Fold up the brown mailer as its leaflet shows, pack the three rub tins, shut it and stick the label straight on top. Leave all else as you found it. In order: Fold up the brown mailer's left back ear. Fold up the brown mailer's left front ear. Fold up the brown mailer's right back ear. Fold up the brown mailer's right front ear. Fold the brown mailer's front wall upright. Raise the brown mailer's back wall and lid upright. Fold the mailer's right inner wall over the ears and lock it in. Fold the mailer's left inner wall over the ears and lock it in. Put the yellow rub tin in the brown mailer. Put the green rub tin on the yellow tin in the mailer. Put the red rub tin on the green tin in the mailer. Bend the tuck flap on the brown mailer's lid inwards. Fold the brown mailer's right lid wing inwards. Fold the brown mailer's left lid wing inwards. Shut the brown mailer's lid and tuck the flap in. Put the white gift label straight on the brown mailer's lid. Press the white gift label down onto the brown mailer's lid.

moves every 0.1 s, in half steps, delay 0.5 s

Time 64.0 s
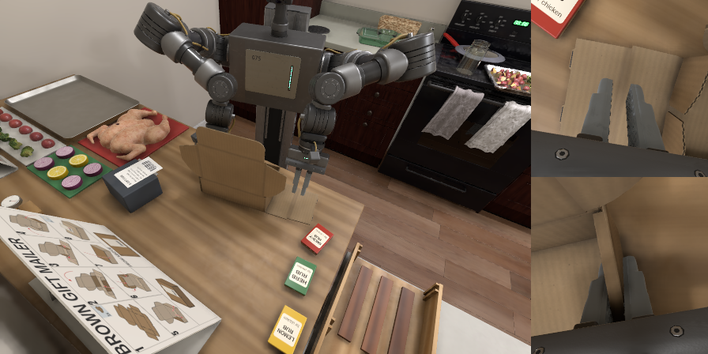C545 R465655395484586451405500532009e431561449 L540645373489594469405500532001e601559418

L500512500
hold
hold
hold
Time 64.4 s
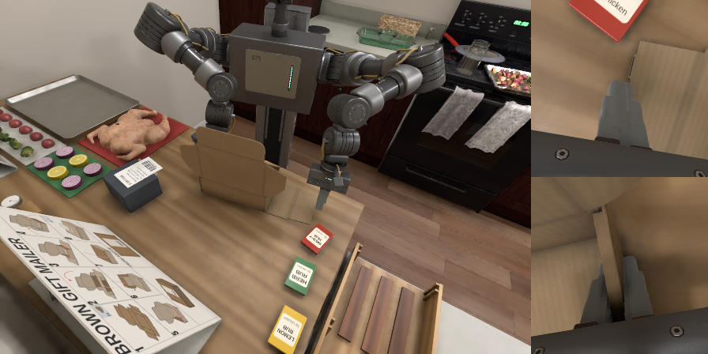C545 R465655395484586451405500532009e431561449 L554655370492597477405499532000e607565417

hold
hold
R498500504 L498498501
hold
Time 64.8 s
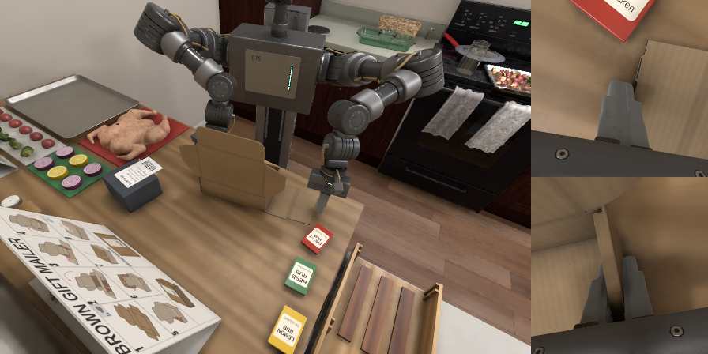C545 R465655395484586451405500532009e431561449 L554656370492597477405500532000e608566417

R499500503
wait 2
L499512503
L496522505502500499500
L492520506
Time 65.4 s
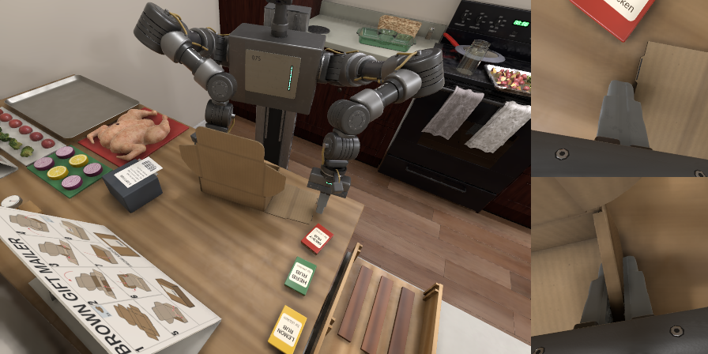C545 R465655395484586451405500532009e430561449 L553656370492597477405500532000e607566417

L489508505
L488500503
L491500504
L492492503
L492484503
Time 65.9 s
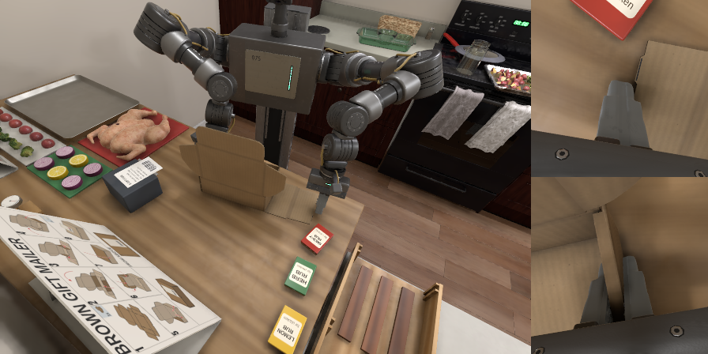C545 R465655395484586451405500532009e430561449 L553659370492597477405500532000e606567416

L491474501
L489468502
L485462506498500501500
L480460506497500502500
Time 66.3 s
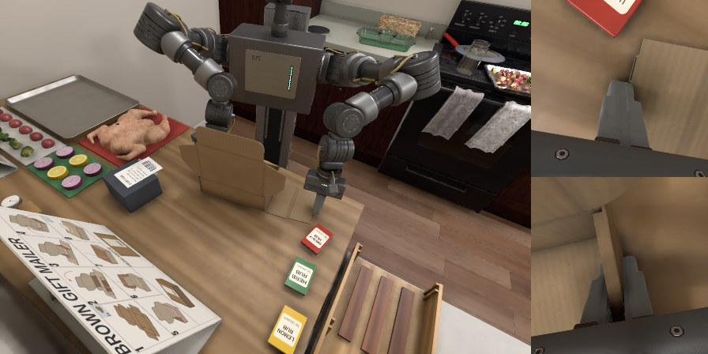C545 R465655395483586452405500532009e430561449 L552659371493597477405501532000e605567415

L469462511493500505500
L459466514492500506500
L446478520487500506500
L435492522486502507500
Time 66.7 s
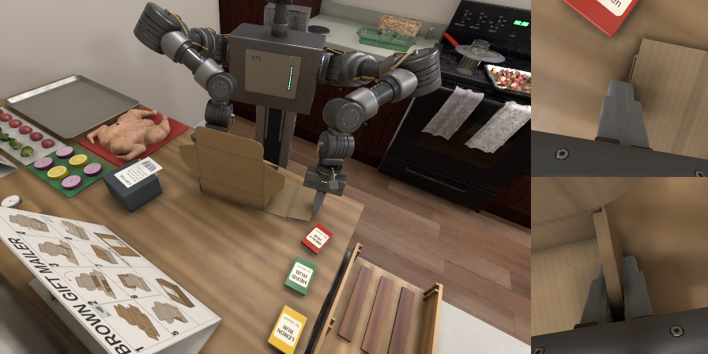C545 R464655395483586452405499532009e430561449 L550653371493597477405501532000e605564417

L434508523487502506500
L450512515490500507500e469498494
L474518508e482502495
L492526503e494512492
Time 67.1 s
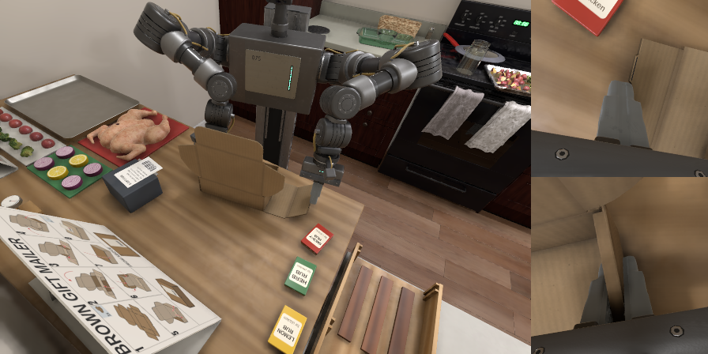C545 R464655396483586452405499532009e430561449 L546647373492596472405501531000e603560418

L504534499e498522489
L503530498e500520490
L498504501
L489476505498500501500
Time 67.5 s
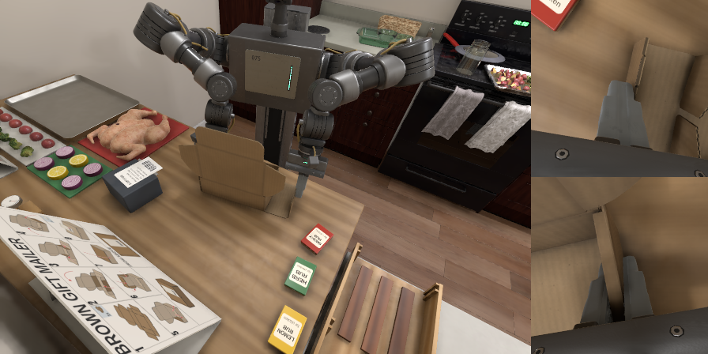C545 R465655395484586451405500532009e430561449 L535647376488593464405500532000e597559417

L478454507494500502500
L469446511492502503500
L465442512492502503500
L463446513494500502540
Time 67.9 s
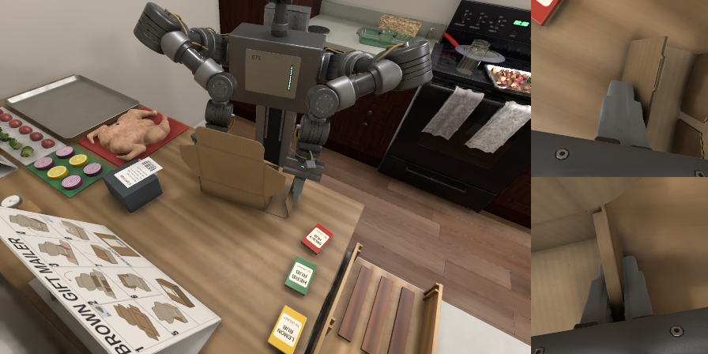C545 R465655395483586451405500532009e430561449 L535652376488592464405500532000e597562415

L459458511494500502540
L458474509494500502540
L455486509495500503540
L456494510497500502540
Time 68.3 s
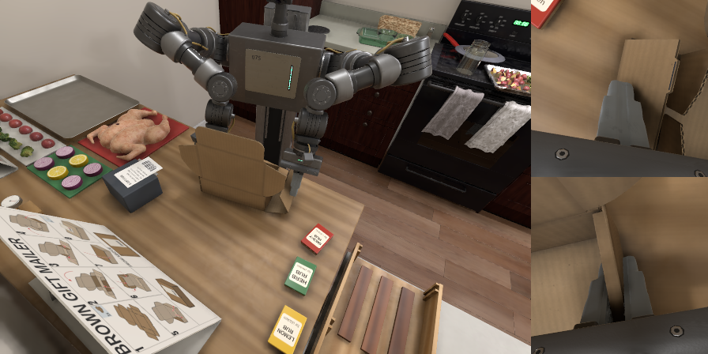C545 R465655395483586451405500532009e430561449 L531644378487591461405500532000e595557418

L457502512497500502534e456494503
L459508514
L469518511
L478530507500500500482
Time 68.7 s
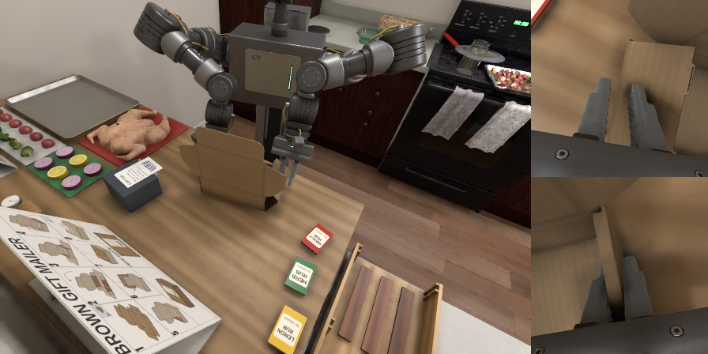C545 R465655395483586451405500532009e431561449 L523637380486589457405501532033e588553419

L490542500
L497548495500500500467
L501548494
L502546496502500499488
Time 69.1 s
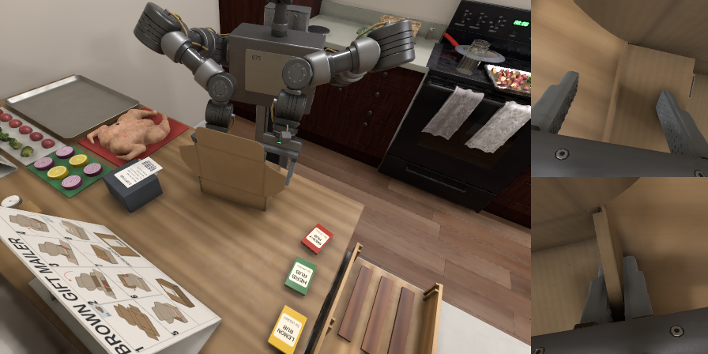C545 R465655395484586451405500532009e430561449 L515638382485588455405500532074e580553419

R500500500 L498540489
L496536483
L495526486
L500518493498500501490
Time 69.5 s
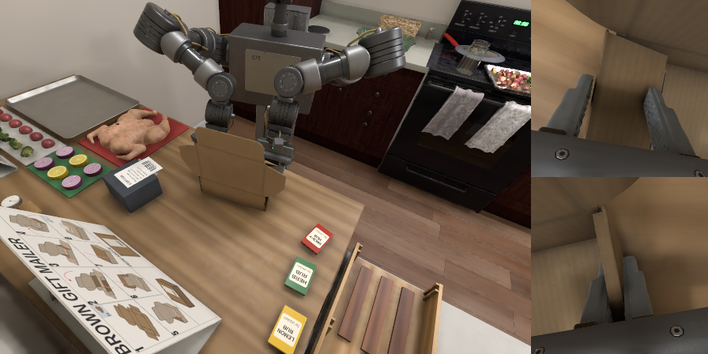C545 R465655395484586451405500532009e430561449 L513645382485588455405500532038e578558416

L507508495498500501490
L508504497500500500490
L512500497500500500490
L514498495500500500490
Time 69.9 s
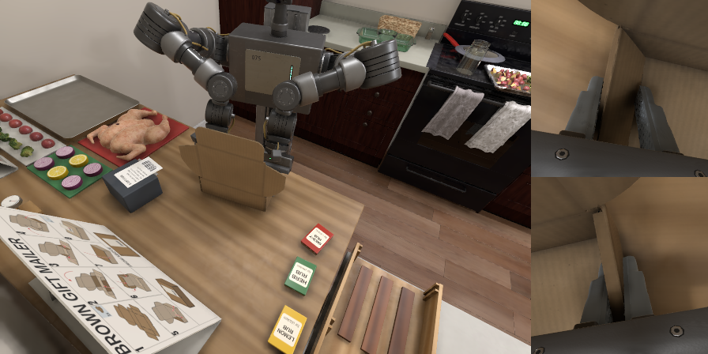C545 R465655395484586451405500532009e430561449 L512653380485589456405500532031e576563414

L508496497500500500492
L505496497499500498492
L502496499499500498494
L500498500499500498494
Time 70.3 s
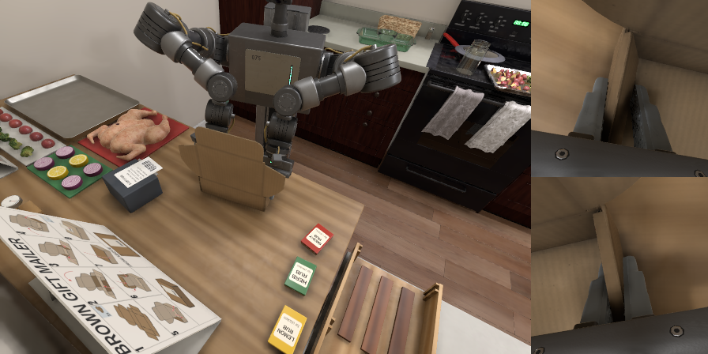C545 R465655395483586451405500532009e431561449 L513654380485588456405500532019e578564413

L500498500500498500495
L500498500500498500495
hold
L500498500500500500500
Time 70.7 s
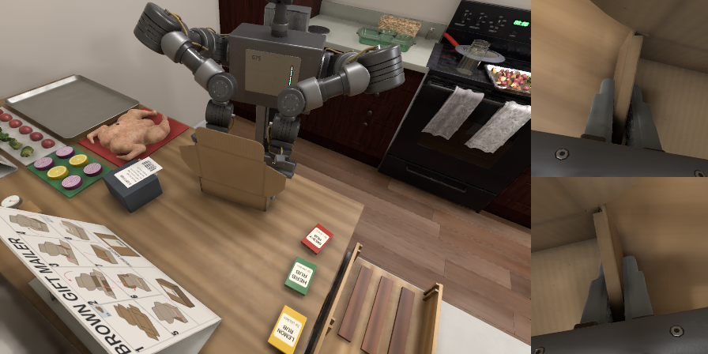C545 R465655395484586451405501532009e430561449 L515654379485588455405500532010e579564413

hold
hold
hold
L500500500496498498508
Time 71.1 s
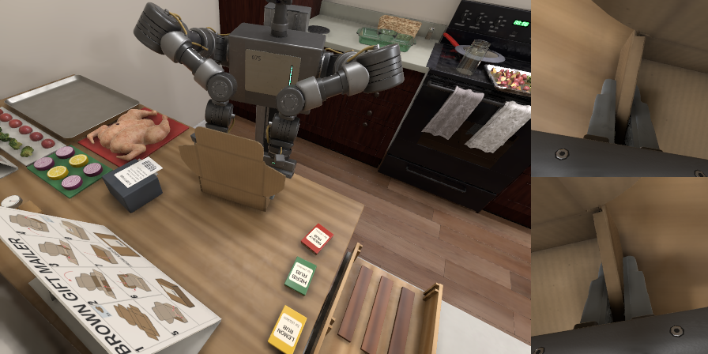C545 R465655395484586451405500532009e430561449 L515653379485588455405500532008e579563414

L502500499491496494500
L502504496484494487500
L504506495479494483500e433488512
L502506496479494483508
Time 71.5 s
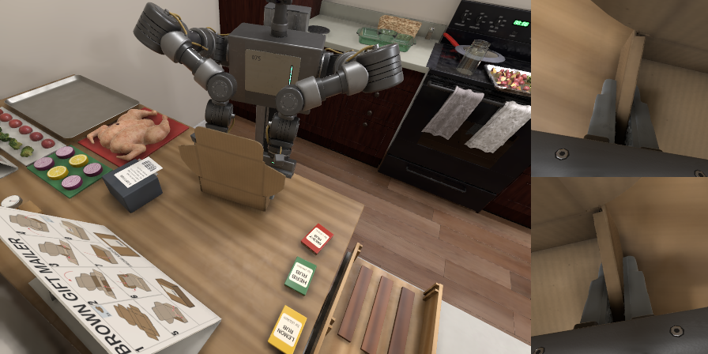C545 R465655395484586451405500532009e430561449 L515653379486588455405501532008e578563414

L502506496481494486508
L503514498488494489508
L503522498493496493508
L503530498
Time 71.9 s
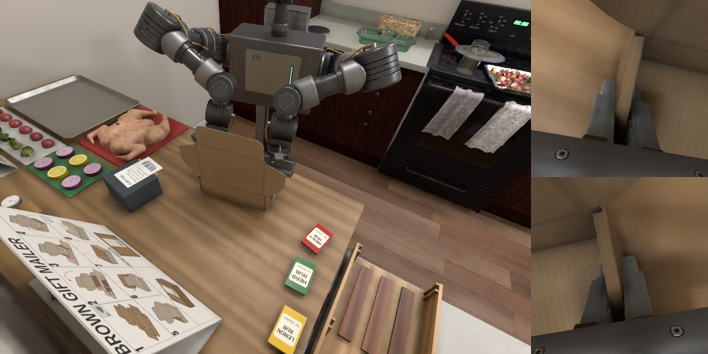C545 R465655395483586451405500532009e430561449 L515654379490586451405506531011e573562414

L502534499498498497508
L503534498
L503532498495498496510
L502534496493498497506
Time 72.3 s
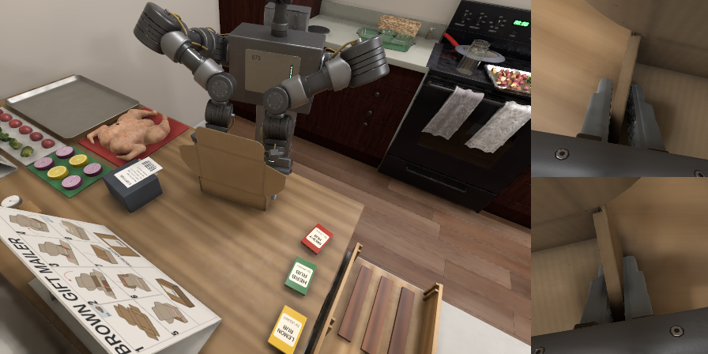C545 R465655395484586451405500532009e430561449 L515654378496582443405515528016e567561415

L501530497
L499532496
L499536496
L499536496
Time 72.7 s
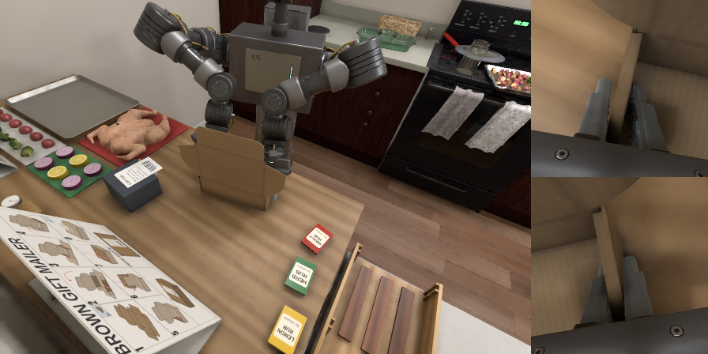C545 R465655396484586451405500532009e430561449 L515655379497583445405515528024e567563415

hold
L500534493
hold
hold
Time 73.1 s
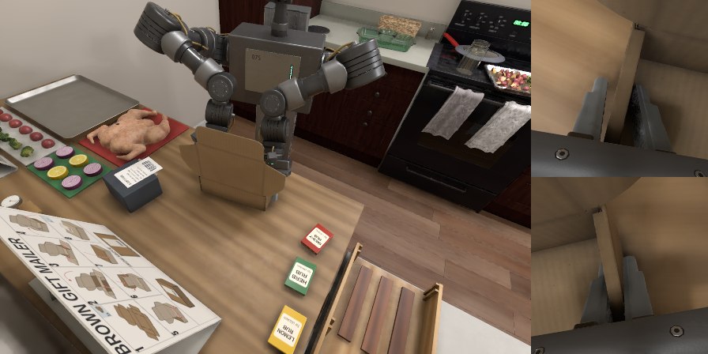C545 R465655396483586451405500532009e430561449 L516656379498584446405516528024e566563415

R501500494500498500521 L498508494485498503506
L498482497486498505500
R501500497 L500444507492500513500
R499496503 L507410524502504518500
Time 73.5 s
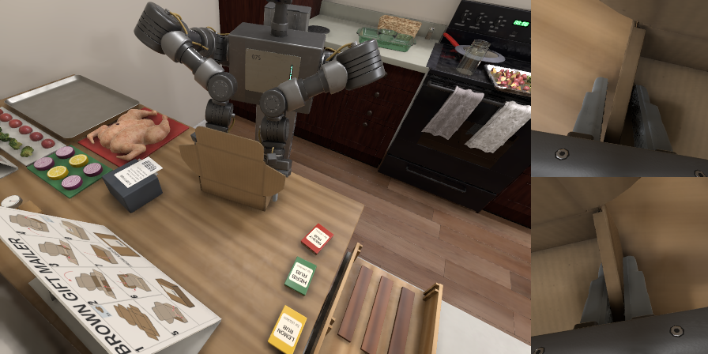C545 R465655396483586451405500533009e431561449 L516657379499585448405516529024e567563415

R501482509 L522400543514506520500e596434527
R505462514 L539412553520504515500
R508440519502500499500 L561438560523500509500
R507424524 L581460566526496499500
R500416536506500498500 L594472571527496494500
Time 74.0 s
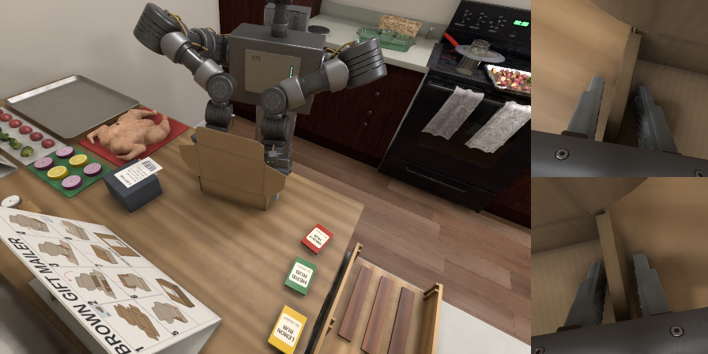C545 R465655395484586452405500532030e430561449 L515650380495585447405512528030e573557417

R490418546509500499500e480438552 L598474573528494491500
R475430556512498497500e462446558 L596476573526494492500e582480539
R465444558514498495500 L591476569526494492500e579482541
R464458551514498495500 L575480557522496493500
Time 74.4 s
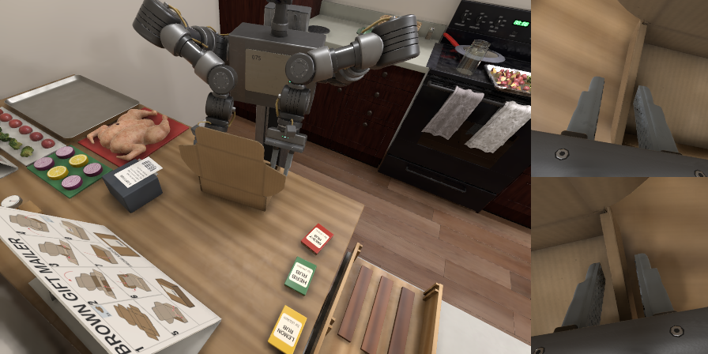C545 R466647398484586452405500532030e429553453 L524635391486590458405500531030e592548423

R474472537511498498500 L556486544518498495500
R486486519507498500500 L533494524
L513498508506500498500
hold
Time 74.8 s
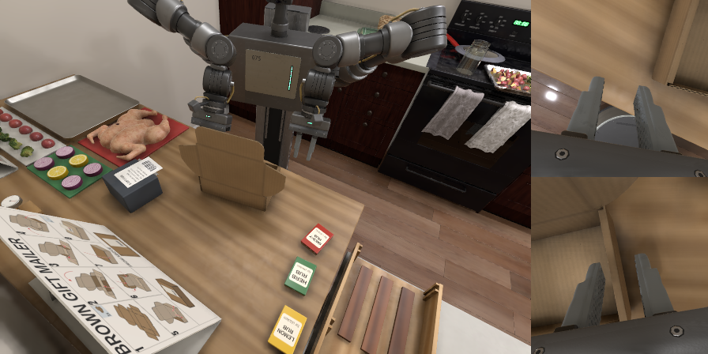C545 R463631407486589457405500531030e422542464 L543629404492596474404499527030e609544430

hold
hold
B505500496
B517500483
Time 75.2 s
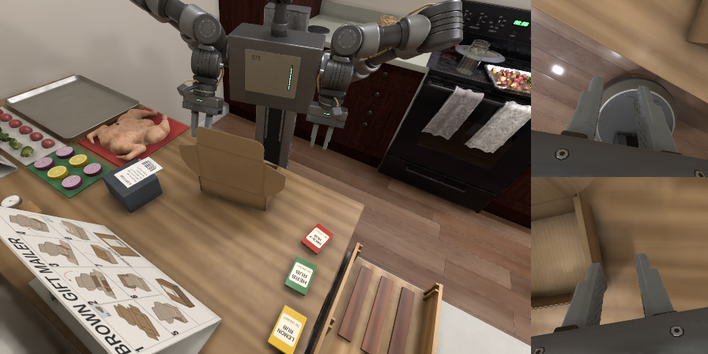C545 R459626414488592462404499529030e418540469 L553627412495598483403499525030e616544434

L501502497 B532499465
R494506492 L496506491 B542498448
B543497446
B532498459
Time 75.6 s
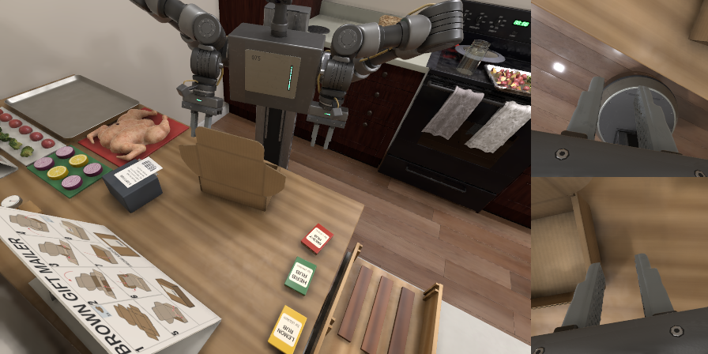C545 R458626414488592462404499530030e418540468 L553627412495599484403500525030e615544433

hold
R511490512
R515490514
hold
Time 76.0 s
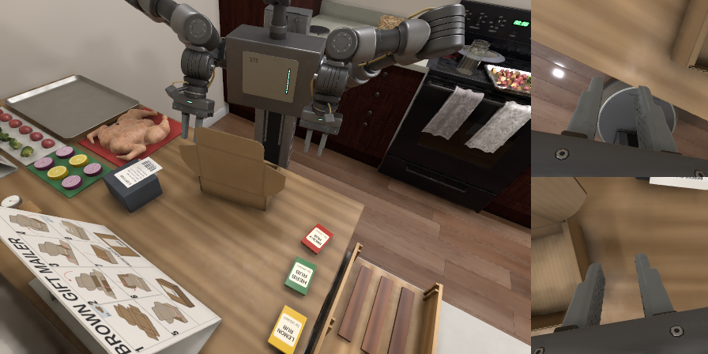C545 R446626406484592464407499537030e408540464 L540627397494599484406499533030e601544410

hold
L495506489
hold
hold
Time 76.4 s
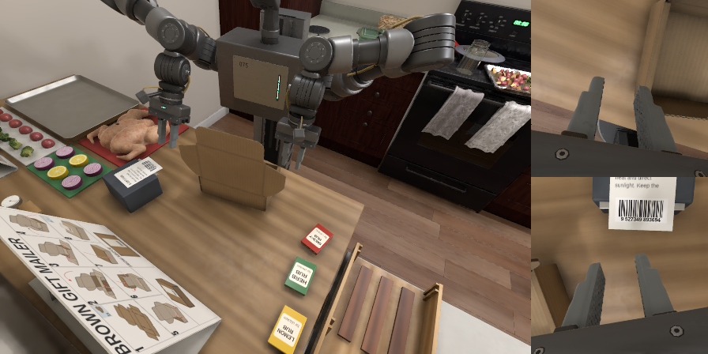C545 R437627405483592465410499543030e405540466 L530627390493599485408500539030e595544403

hold
hold
hold
L513504479498500501540 B500500500
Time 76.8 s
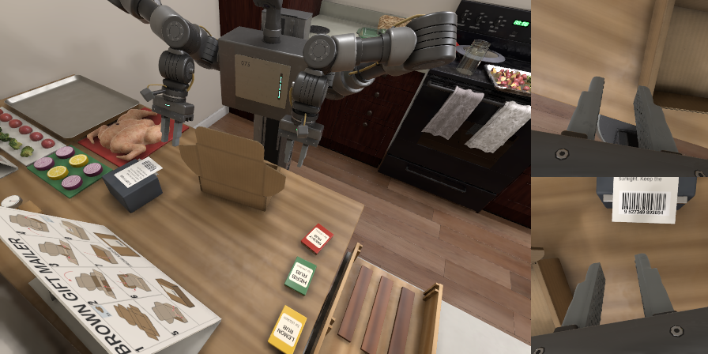C545 R437627404483592465409499542030e405540465 L531627390493599485408500538030e596544403

L532506459494502502540
L550510432491502504540
L562516414489502505540
L569518402487502506540
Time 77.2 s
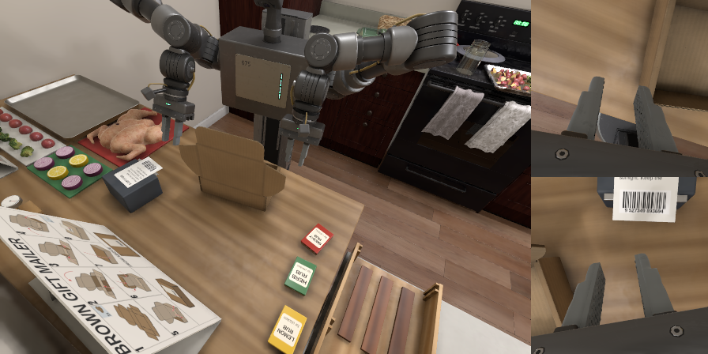C545 R438626405483592464409499542030e405540465 L531627390493599485408500538030e596544404

L568516401487504506527e564544505
L549514399487504506500e542536501
L524514394486502505500e514530488
L493516386485502506500e483526475
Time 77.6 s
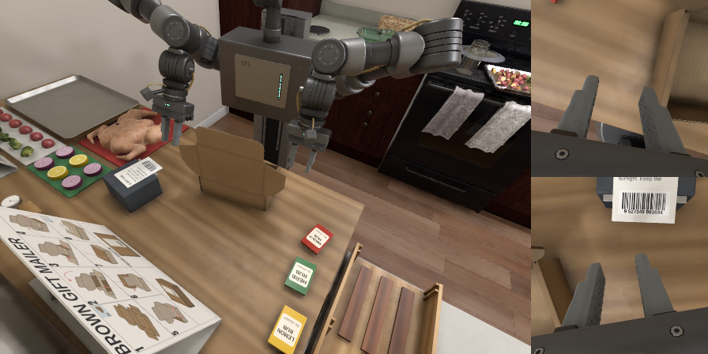C545 R438626405483592464409499542030e405540465 L538628381491598481408499539054e605550403

L470516385485502506500e461520468
L459516383485504506500e449518464
L456514385486504505500
L457514384486502507500
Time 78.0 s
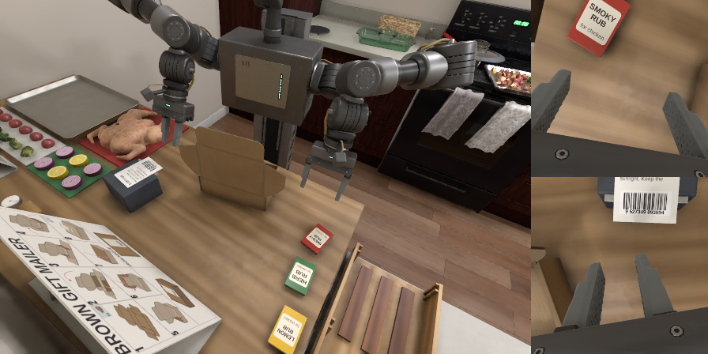C545 R438626405483592464409499542030e405540465 L549631361486595473409498541088e614558402

L456514385486502507500
L456514385486504507500
L454514383485504506500
L456514385485502506500
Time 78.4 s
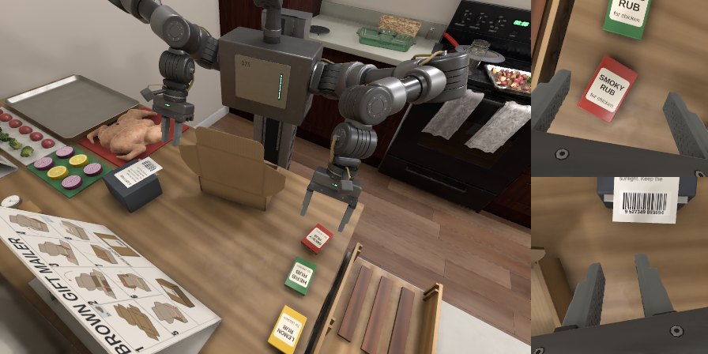C545 R438626405483592464409499542030e405540465 L545635339483592465410499543088e605562396

L456512392487502506500
L461510408489502505500
L471506433491502504500
L482502464492502503500
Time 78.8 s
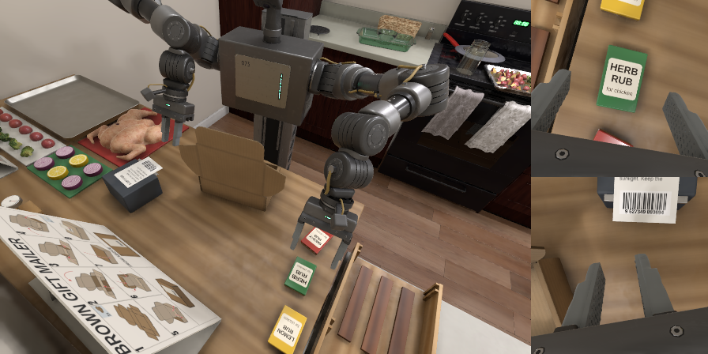C545 R438626405483592464409499542030e405540465 L537638316478588458411499545088e592568388

L491498487
hold
hold
hold
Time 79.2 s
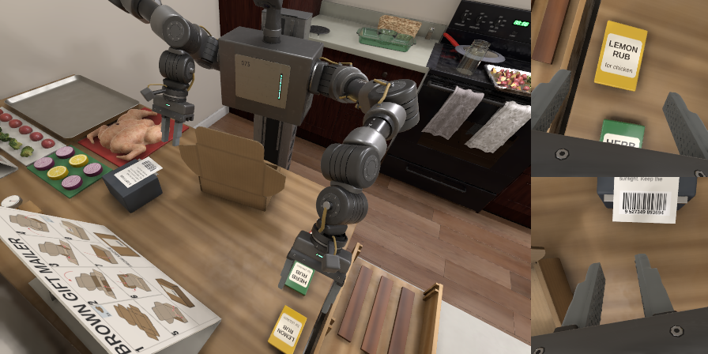C545 R438626405483592464409499542030e405540465 L530641296475584452411500546088e577576383

hold
L495516496
L492534491
L487552487
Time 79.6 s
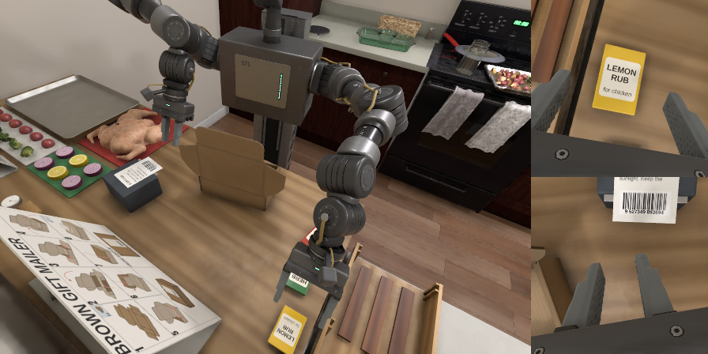C545 R438626405483592464409499542030e405540465 L529641293474583451412500547088e576577383

L487556485
L488550486
L492540488
L494534492
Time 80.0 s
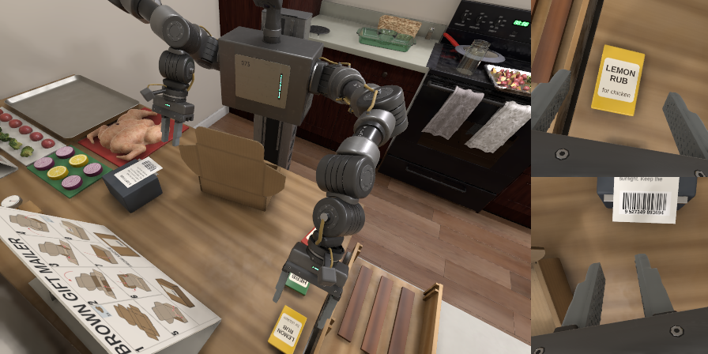C545 R438626405483592464409499542030e405540465 L528643293474583450412500547088e574579382

L497530492
L497518495
L498508497
hold
